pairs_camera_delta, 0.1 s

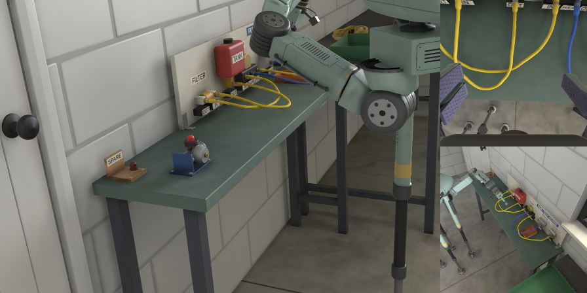R 199 -326 1848, -29 81 51, 42 -37 83, 120. Base. Camera 1361, -9 -93 -35

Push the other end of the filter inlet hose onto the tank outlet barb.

done
